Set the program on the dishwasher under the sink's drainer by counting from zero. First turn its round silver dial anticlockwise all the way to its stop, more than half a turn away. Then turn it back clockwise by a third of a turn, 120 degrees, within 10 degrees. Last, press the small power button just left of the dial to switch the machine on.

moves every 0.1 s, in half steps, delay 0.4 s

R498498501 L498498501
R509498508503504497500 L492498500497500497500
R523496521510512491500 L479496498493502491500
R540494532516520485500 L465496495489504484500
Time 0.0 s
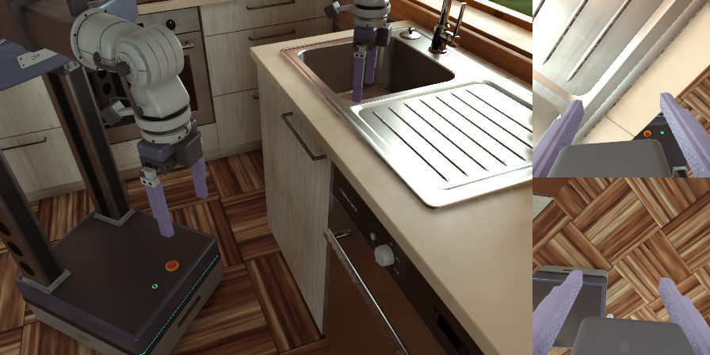C538 R462612373500600500455500411080e442549389 L545612464500600500455500411080e522549475

R550492538522526481500 L459494493488506480500
R557488538523526479500 L454490492488506479500
R558484535523528479500 L454488492486506479500
R559480533523528479500 L452486491486506479500
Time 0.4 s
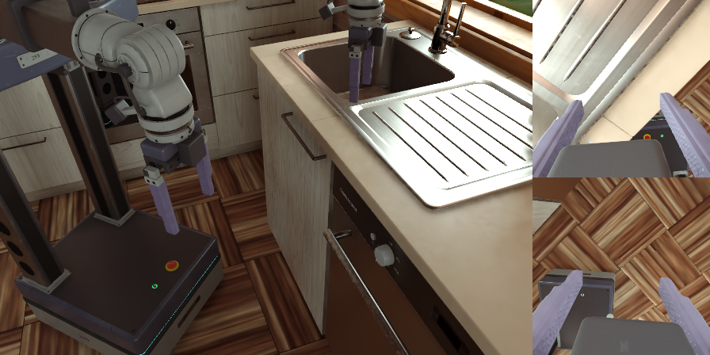C538 R466612376505600506449508415080e443549388 L542612463505600496454499411080e516549477

R563476530523528479500 L452484491485506477500
R563474526523528479500 L450482491485506477500
R562470522523528479500 L450478491486506479500
R563466517525528478500 L448476492486506479500
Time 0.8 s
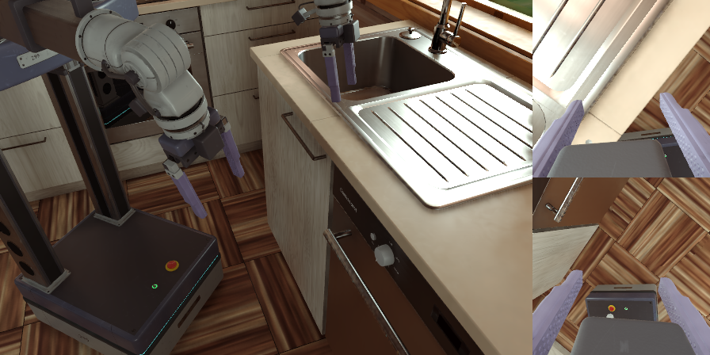C538 R476610382519597518437526427080e444549387 L534611462518598488451498413080e503549481

R562464514525528478500 L448474492486506479500
R563462509523528479500 L446474493486506479500
R562460507523528477500 L445472491486506479500
R561456501523526479500 L443468491486506479500
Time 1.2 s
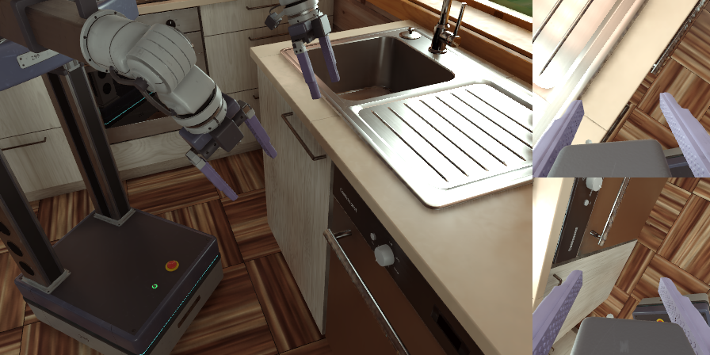C538 R489605387537589527430546446080e446549386 L524607460532592478447498415080e484549486

R558454498523526479500 L442466494486504479500
R558452492523528479500 L440464494486506479500
R556450490523528479500 L440462494486506479500
R548454486519526480500 L445464495488506480500
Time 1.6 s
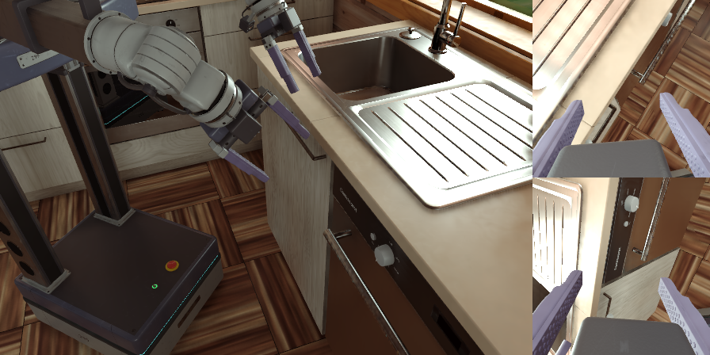C538 R504597389557575532430565472080e448549385 L512601458545583466442498418080e462549493

R540460487516522483500 L453468495489504484500
R524472491511514488500 L470478498493502490500
R512486497 L485488500
hold
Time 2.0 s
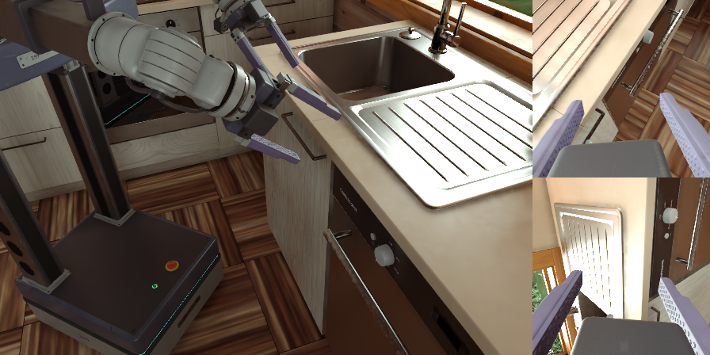C538 R515588387573561531437577496080e450549384 L500594456555572457439499421080e445549498

L500498500
hold
hold
hold
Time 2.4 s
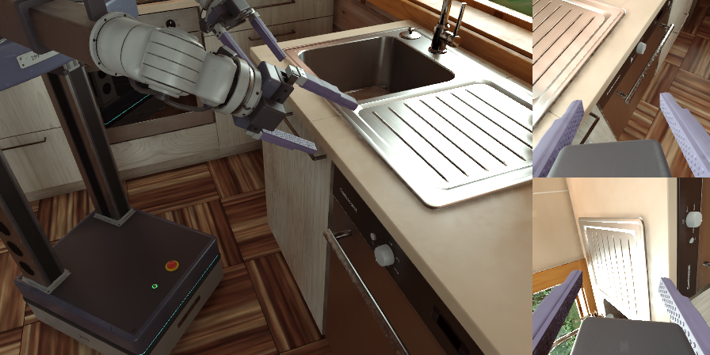C538 R518585386578556529441580504080e450549383 L496592456558568455439500421080e440549500

hold
hold
hold
R501502502 L501504502
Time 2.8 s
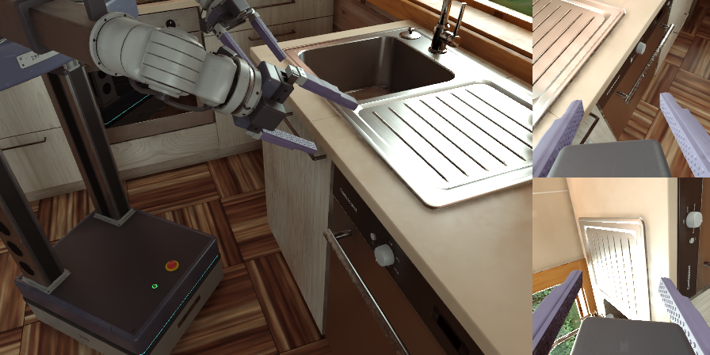C538 R518585386578556529441580503080e450549383 L496592456558568455439500421080e440549500

R501512502e500516500 L501514502e500516500
R500524500e500528500 L500526500e500528500
R498536501e499538498 L498536501e500538500
R498546501e500544500 L498546501e500544500
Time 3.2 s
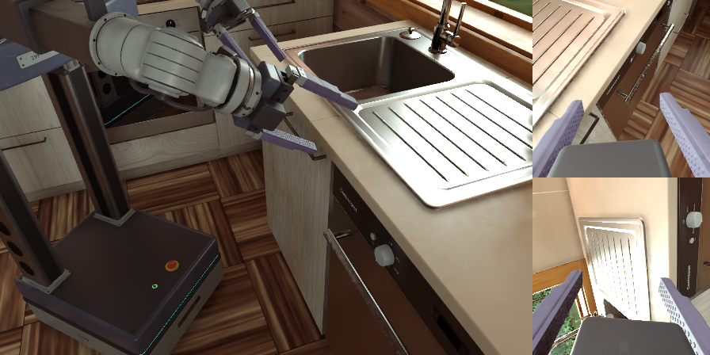C538 R518585386578556529441580503080e450549383 L496592456558568455439500421080e440549500

R499554502e502548501 L500554500e503548497
R501558502e506548500 L500558500e505548496
R500556500e504548501 L500556500e503548497
R500552500e502546499 L499552502e502546499
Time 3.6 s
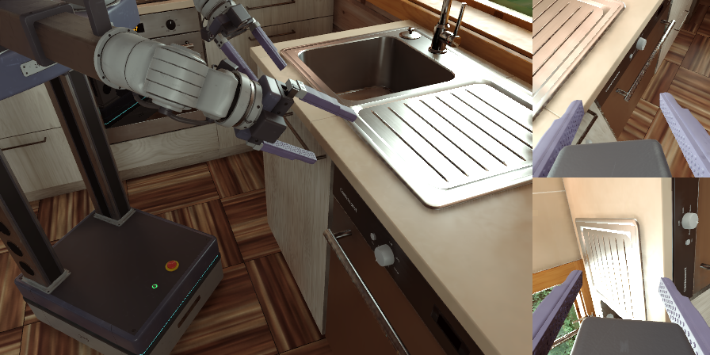C538 R518590386578556529441580503080e450554383 L496598456558568455439500421080e440554500

R498552501e502548499 L499552502e502548499
R498552501e500548500 L501552502e502548499
R500550500e500548500 L500552500e502548499
R500550500e502548499 L500552500e502548499
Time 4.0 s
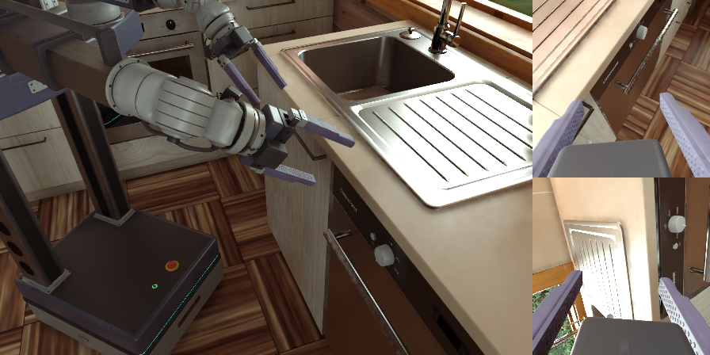C538 R518603386577557529439580503080e451567384 L496610456557569455439500421080e440567499

R500550500e500548500 L500552500e500548500
R498552501e502548499 L500552500e502548499
R501552502e502546499 L498552501e500546500
R501552502e502548499 L498554501e500548500
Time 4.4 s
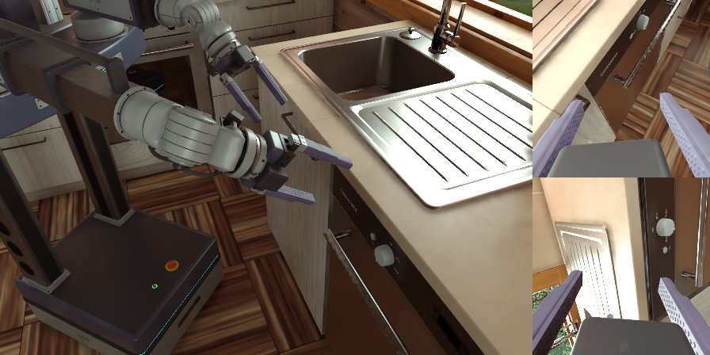C538 R518611386577557529439580503080e451574384 L496619456557569455439500421080e440574499

R501550502e500548500 L501550502e500548500
R498550501e500548500 L501552502e502548499
R498552501e500548500 L501552502e502548499
R500550500e500548500 L498550501e500548500
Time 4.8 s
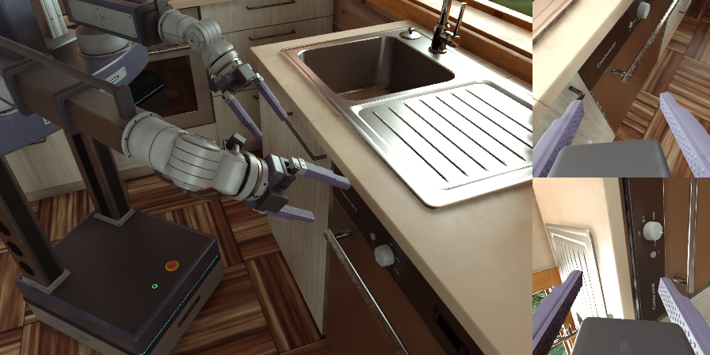C538 R518621386577557529439579503080e451584384 L496629456557569455439500421080e440584499

R500550500e502548499 L500550500e500548500
R500546500e499548498 L500546500e498548501
R498538501e496546499 L500538500e497546503
R500526500e498532499 L498526501e497532503
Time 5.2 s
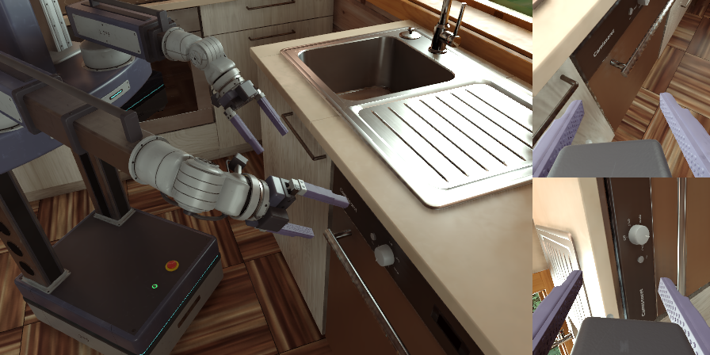C538 R518631386577557529439579503080e451594384 L496639456557569455439500421080e441594499

R501512502e500516500 L498512501e499516502
hold
L501498502
hold
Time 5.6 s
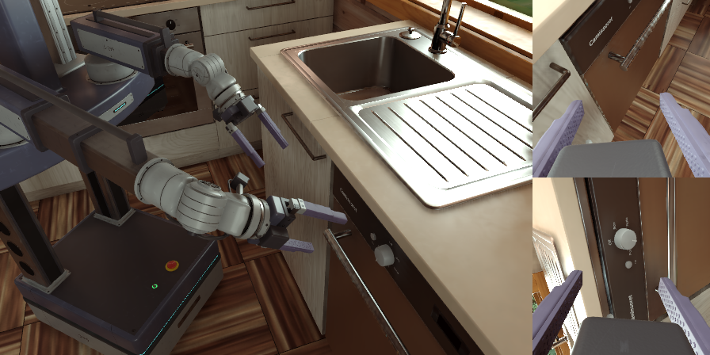C538 R518641386578556529441580503080e450605383 L496648456558568455439500421080e440605500

hold
hold
R498500501 L498502501
R498508501e499510498 L500508500e500510500
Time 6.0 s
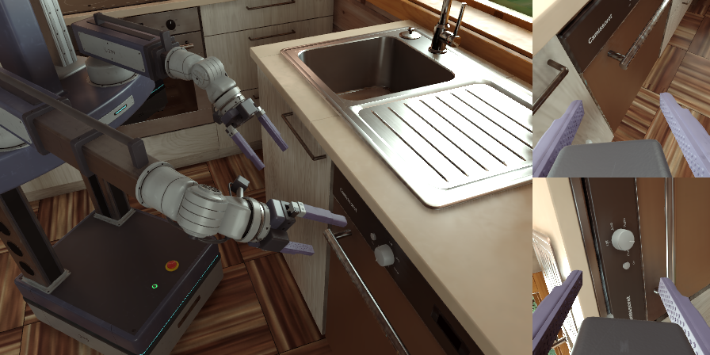C538 R518641386578556529441580503080e450606383 L496648456558568455439500421080e440606500

R500518500e499520498 L500518500e500520500
R500528500e499532498 L500528500e500532500
R500540500e502540499 L498540501e500540500
R500548500e502546499 L498550501e502546499
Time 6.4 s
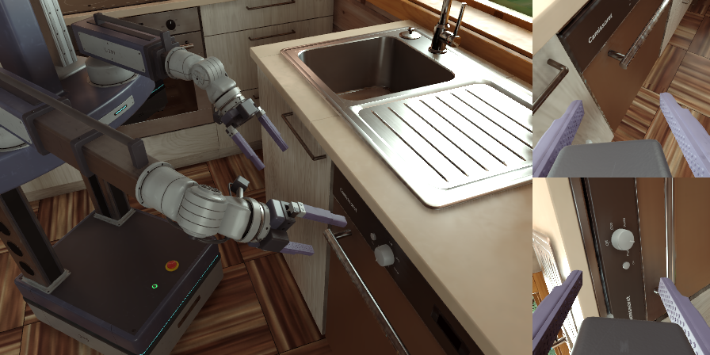C538 R518641386578556529441580503080e450606384 L496649456558568455439500421080e440606500

R500558500e504548501 L501558502e505548496
R501558502e504548501 L501558502e505548496
R499552502e502548501 L500552500e502548499
R498552501e500548500 L500552500e502548499
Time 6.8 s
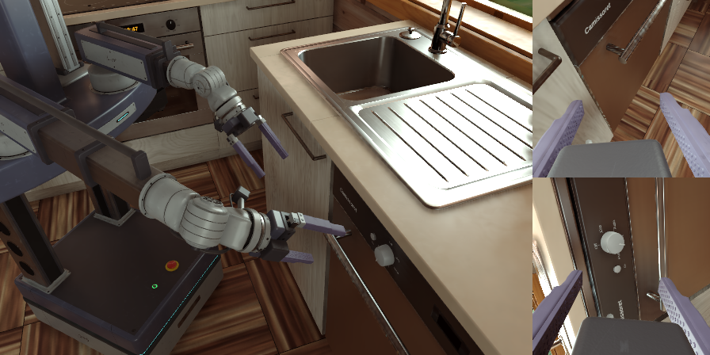C538 R518648386578556529441580503080e450612383 L496656456558568455439500421080e440612500

R500550500e500548500 L500552500e502548499
R500550500e502548499 L500552500e500548500
R500552500e502548499 L498554501e502548499
R498552501e502548499 L498552501e500548500
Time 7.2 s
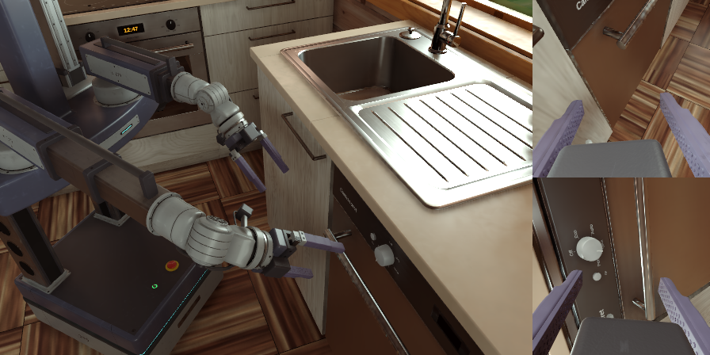C538 R518660386577557529439580503080e450624384 L496668456557569455439500421080e440624499

R500552500e502548499 L501552502e500548500
R500550500e500548500 L501550502e500548500
R500552500e502548499 L500552500e502548499
R498550501e500548500 L500552500e500548500
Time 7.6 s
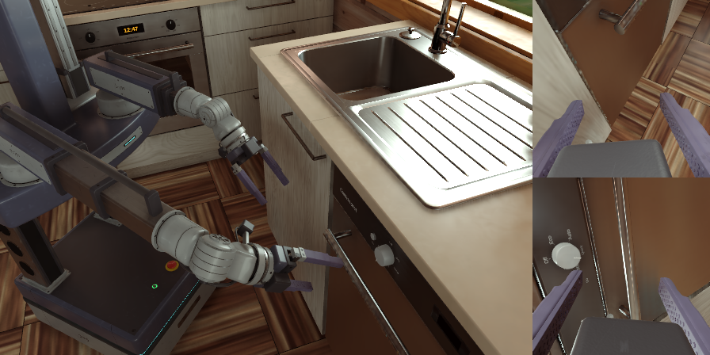C538 R518669386577557529439579503080e451632384 L496676456557569455439500421080e440632499

R499550502e500548500 L500552500e500548500
R500552500e502548499 L500552500e500548500
R500552500e502548499 L498552501e500548500
R500550500e502548499 L498552501e500548500
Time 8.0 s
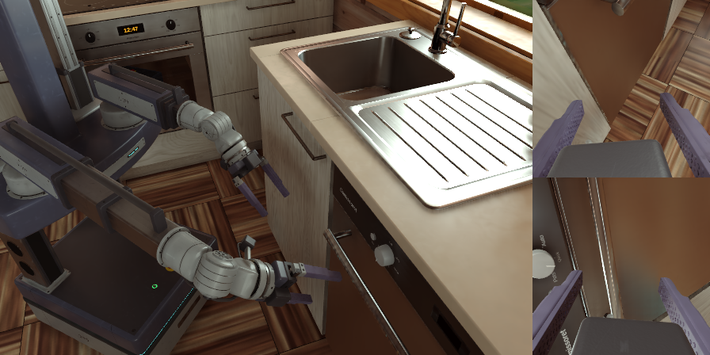C538 R518679386577557529439579503080e451642383 L496686456557569455439500421080e440642499

R501548502e500546500 L501548502e501546502
R500542500e498548499 L501544502e499548502
R500532500e496542499 L500534500e497542503
R498520501e498526499 L500520500e497526503
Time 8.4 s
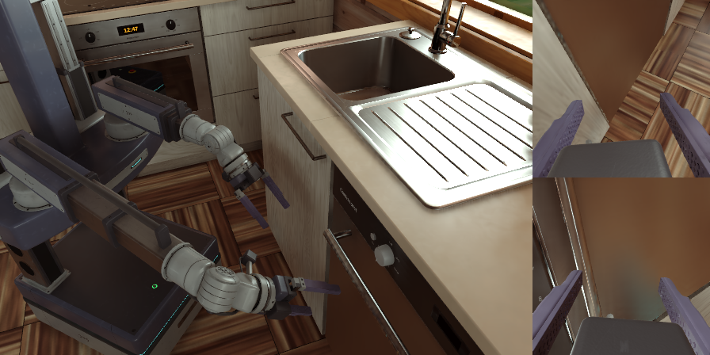C538 R518689386577557529439579503080e451652384 L496696456557569455439500421080e440652499

Re500510500 L500508500e498510501
R500500500 Le500502500
hold
hold
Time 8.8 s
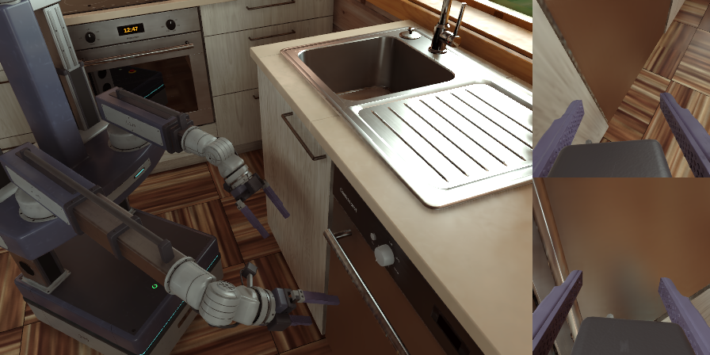C538 R518697386578556529441581503080e450662383 L496705456558568455439500421080e440662500

hold
R509482508509502493484
R516464514520506488500
R523448516526508482500
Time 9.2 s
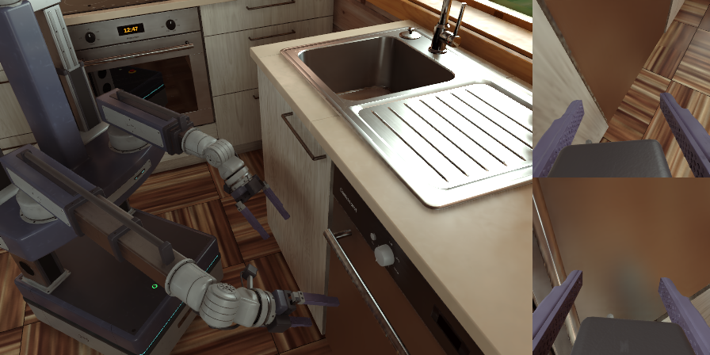C538 R518698386578556529441580503080e450663383 L496705456558568455439500421080e440663500

R527440513529508479500
R526434511533508478500
R526430509533510478500
R526430505533510476500
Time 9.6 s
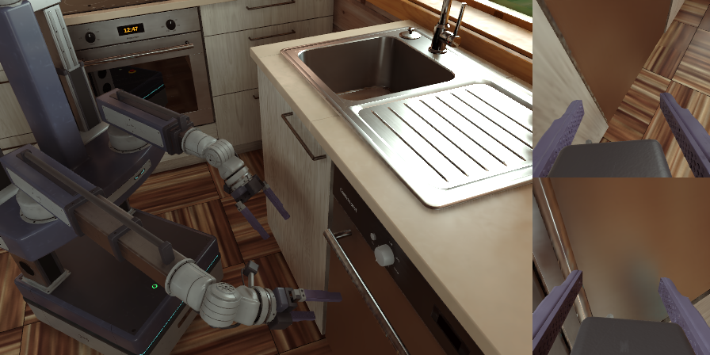C538 R520694387581549531445583512078e450663383 L496705456558568455439500421080e440663500

R528428504533508476500
R531428499533508476500
R540430501531510479500
R555440505527508480500
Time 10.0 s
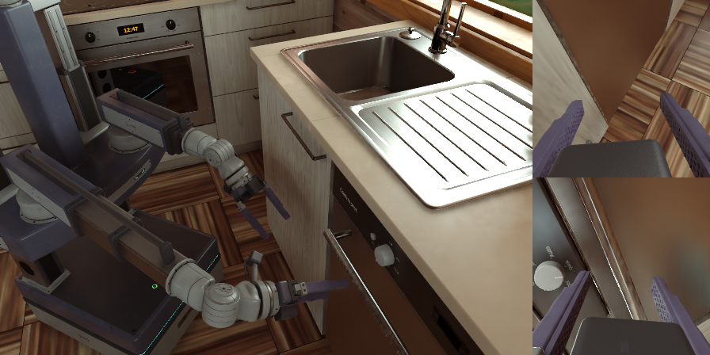C538 R526681390589529535459585534064e450663383 L496705456558568455439500421080e440663500

R570450511522506483500
R568470514
R556486515505502496460
R539494514
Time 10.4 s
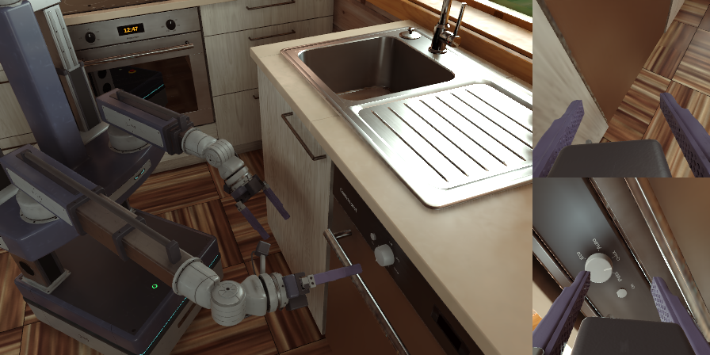C538 R535666390594506533476579556064e456663385 L496705456558568455439500421080e440663500

R527496509
R514498504
hold
hold
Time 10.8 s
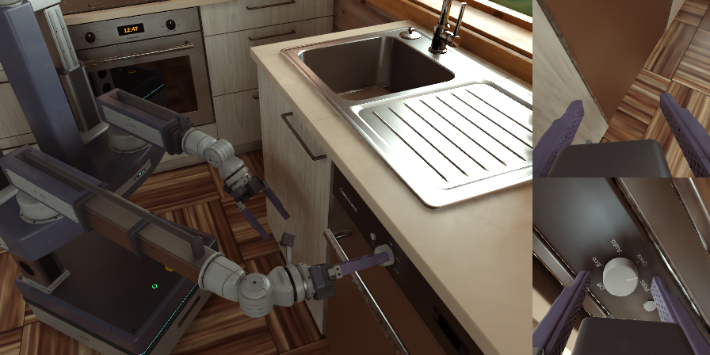C538 R546663393595500531480576561061e466663387 L496705456558568455439500421080e440663500

R499498502500500500490
R499498502500500500490
R499498502500500500490
hold
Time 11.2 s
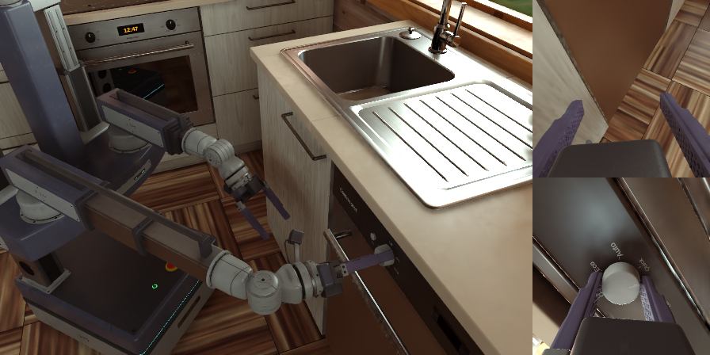C538 R548663393595500531480576561039e468663387 L496705456558568455439500421080e440663500

hold
hold
hold
R499498502468500488500
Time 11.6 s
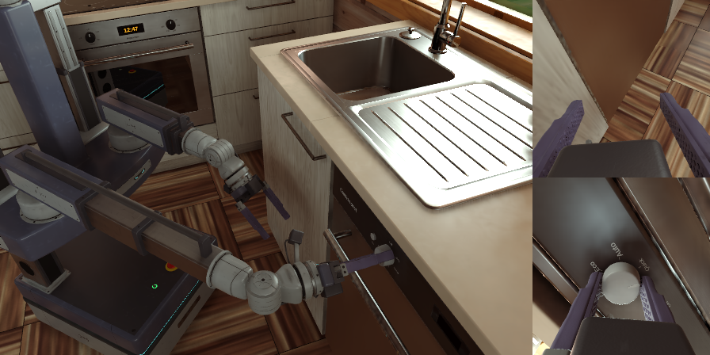C538 R548663393595500531480576561039e468663387 L496705456558568455439500421080e440663500

R499498502433500477500
R499498502406500469500
R499498502395500466500
R499498502388500463500
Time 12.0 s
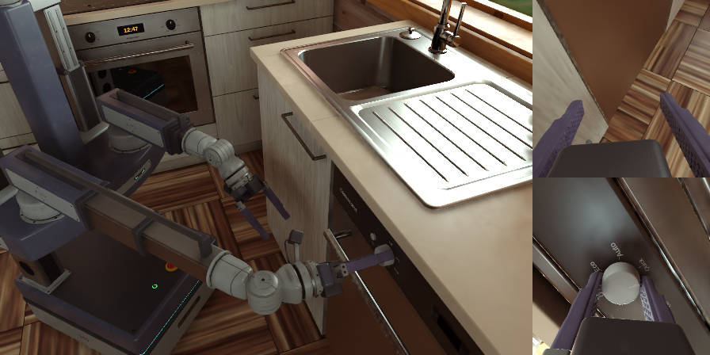C538 R548663393595500531481581556039e468663387 L496705456558568455439500421080e440663500

R499498502385500462500
R499498502386500464500
R499498502388500463500
R499498502386500464500
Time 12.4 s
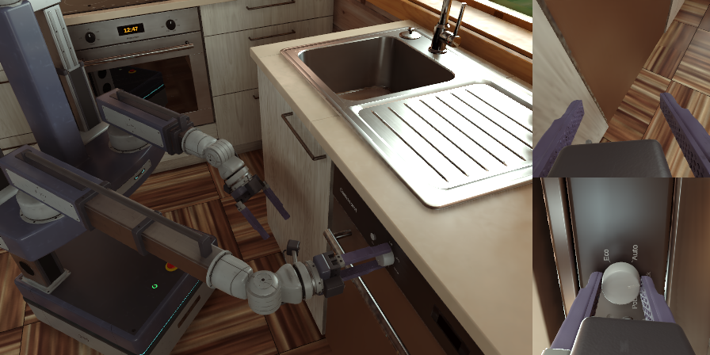C538 R548663393595500531503600491039e468663387 L496705456558568455439500421080e440663500

R499498502388500463500
R499498502388500463500
R499498502388500463500
R498498501388500463500
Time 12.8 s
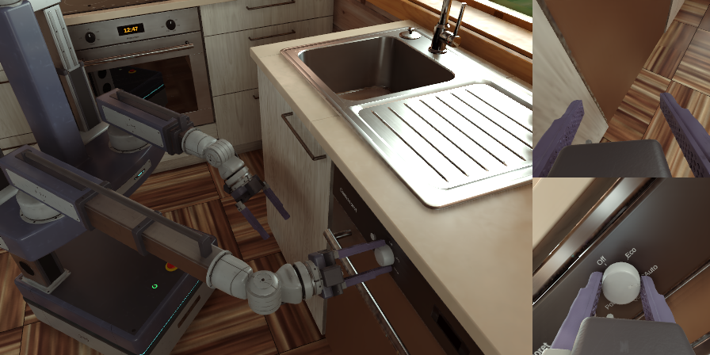C538 R548663393595500531525561425039e468663387 L496705456558568455439500421080e440663500

R498498501388500463500
R498498501388500463500
R499498502390500465500
R499498502401500468500
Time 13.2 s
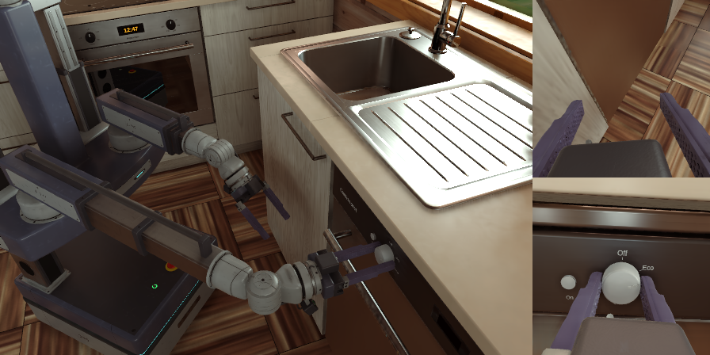C538 R548663393595500531531484406039e468663387 L496705456558568455439500421080e440663500

R499498502415500472500
R498498501436500479500
R498498501456500485500
R498498501477500492500
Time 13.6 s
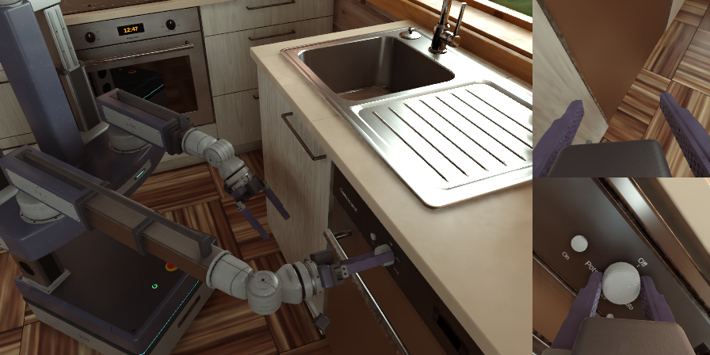C538 R548663393595500531519419444039e468663387 L496705456558568455439500421080e440663500

hold
hold
hold
hold
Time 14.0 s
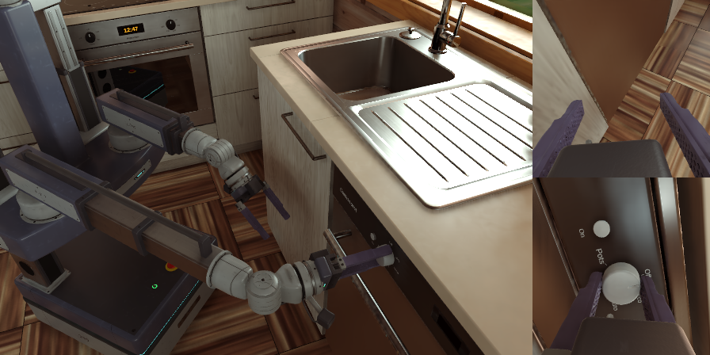C538 R548663393595500531509405472039e468663387 L496705456558568455439500421080e440663500

hold
hold
hold
R498498499526500509500
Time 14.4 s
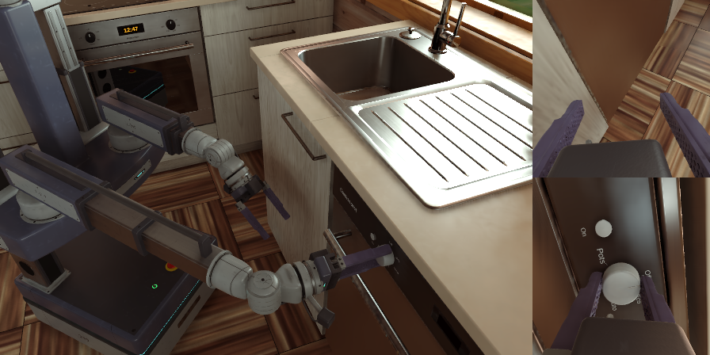C538 R548663393595500531509404473038e468663388 L496705456558568455439500421080e440663500

R498498499557500519500
R498498499589500529500
R498498499603500533500
R498498499612500535500
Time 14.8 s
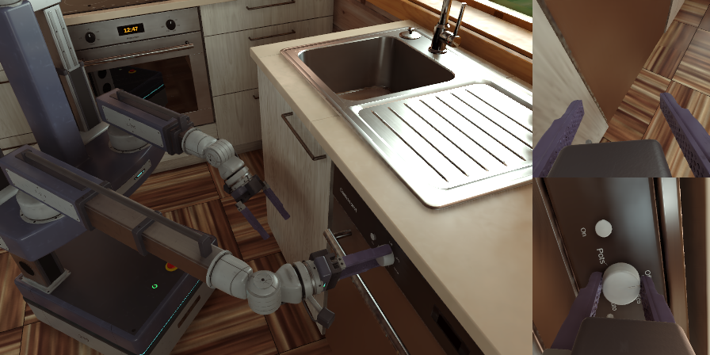C538 R548663393595500531510406468038e468663387 L496705456558568455439500421080e440663500

R498498499614500536500
R498498501612500537500
R498498501614500536500
R498498501612500537500
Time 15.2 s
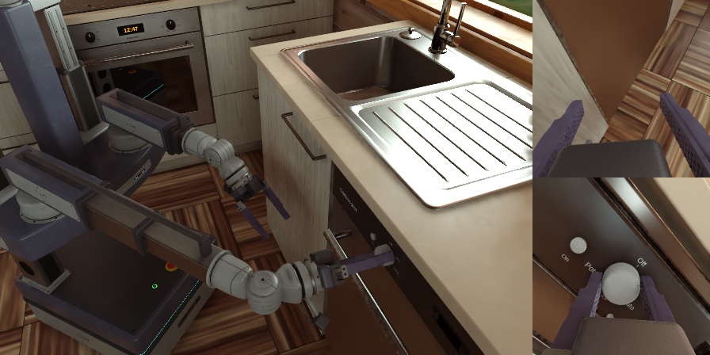C538 R548663393595500531525440424038e468663387 L496705456558568455439500421080e440663500

R498498501610500535500
R498498501592500530500
R498498501567500523500
R498498501537500512500
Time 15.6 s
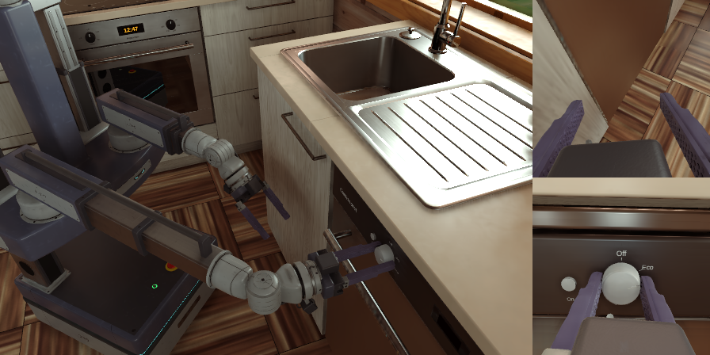C538 R548663393595500531530527409038e468663387 L496705456558568455439500421080e440663500

R498498501514500504500
hold
hold
R498498501500500500512
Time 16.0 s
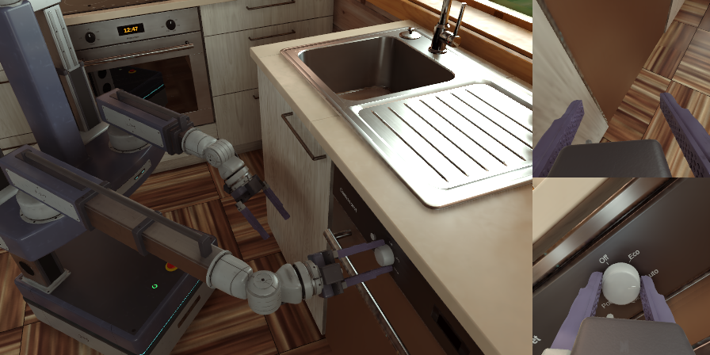C538 R548663393595500531522572434038e468663387 L496705456558568455439500421080e440663500

hold
hold
hold
hold
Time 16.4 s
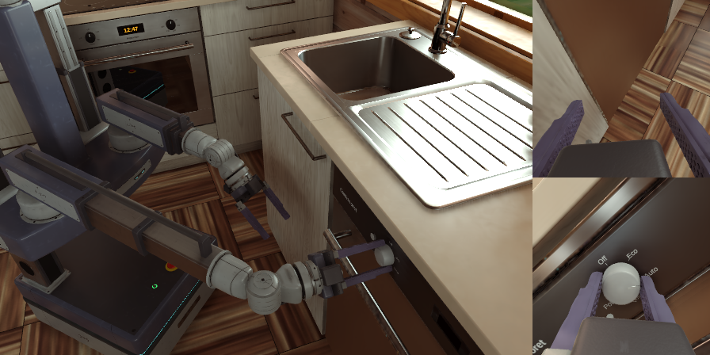C538 R548663393595500531522572434038e468663387 L496705456558568455439500421080e440663500

hold
R496498499
R480498495
R464496491500500500494
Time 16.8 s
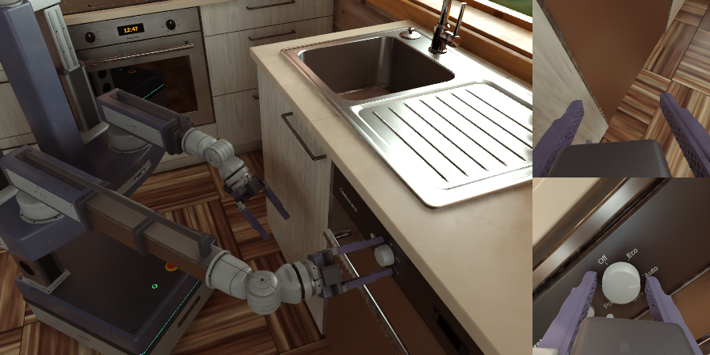C538 R548663393595500531522572434050e468663387 L496705456558568455439500421080e440663500

R460498493
R467498501500500500460
R474500518500500500460
R478502533499500502460
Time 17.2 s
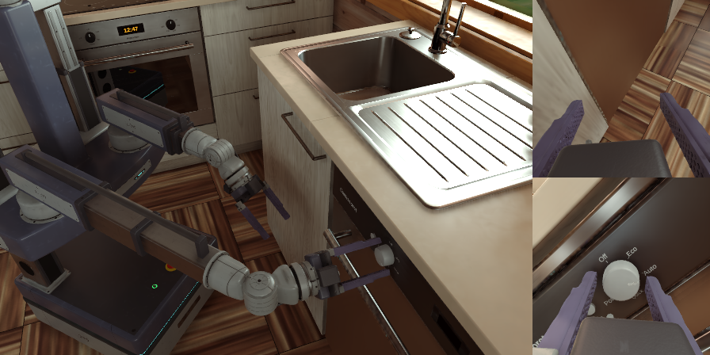C538 R545663392595500531522572434050e464663387 L496705456558568455439500421080e440663500

R483504544499500502467
R491502548
R502502545
R511502538
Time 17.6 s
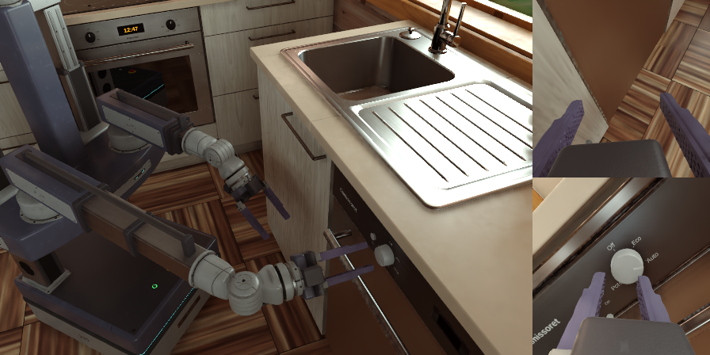C538 R539663394595500531521572434028e460663388 L496705456558568455439500421080e440663500

R518502528
R522500519500498500500
R522500512
R521498509500500500500
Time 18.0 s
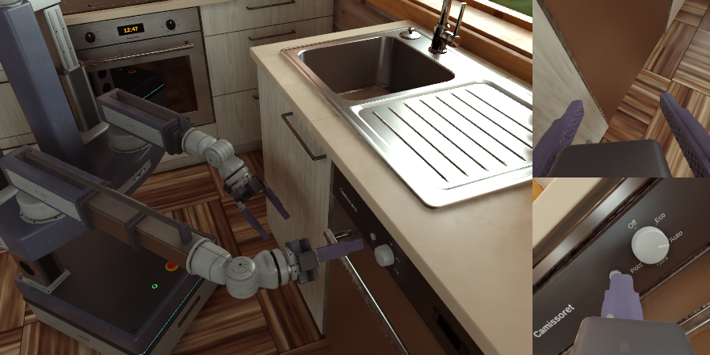C538 R539664403595502531520572434000e458663398 L496705456558568455439500421080e440663500

R521498509
R521498507
R514498504
hold
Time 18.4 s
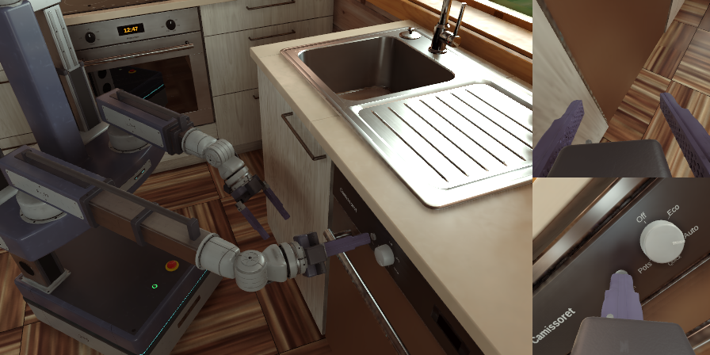C538 R543664406595502532520572434000e461663399 L496705456558568455439500421080e440663500

hold
R488498495 L500498500
R466498489500500500540
R438498480500500500540
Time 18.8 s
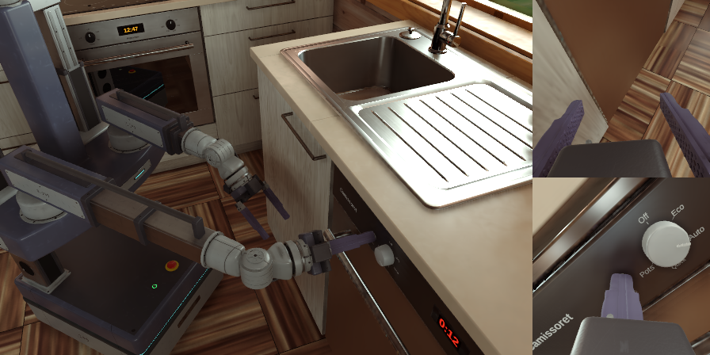C538 R545664407595502531520572434000e464663400 L496705456558568455438500421080e440663500

R420498475500500500540
R413498473500500500540 L500498500
R416498474500500500540 L501498502
R431498478500500500540
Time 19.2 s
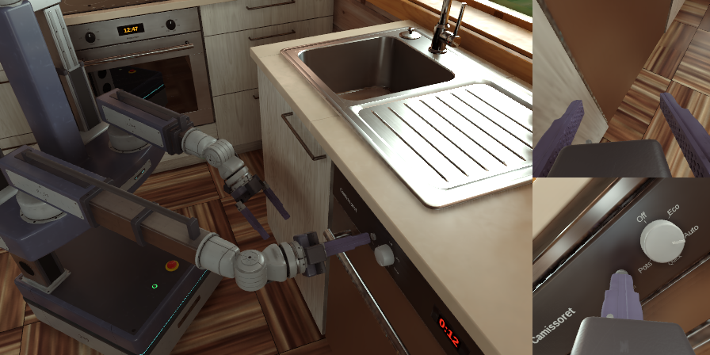C538 R541664406595502531520572434000e461663399 L496705456558568455439500421080e440663500

R448498484500500500540
R471498492500500500540
R489498497500500500540
R500498500500500500538
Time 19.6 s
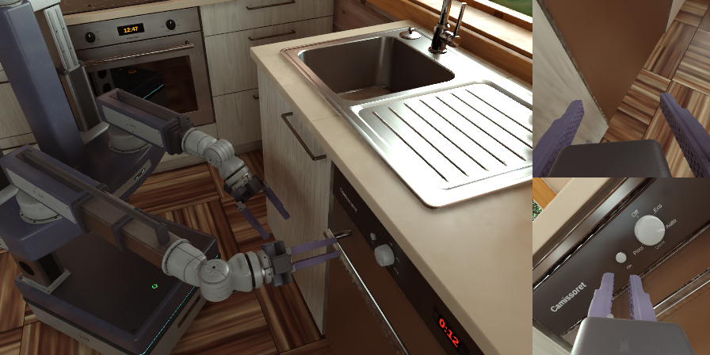C538 R522664400595502531520572434024e443663395 L496705456558568455438500421080e440663500

hold
hold
hold
hold
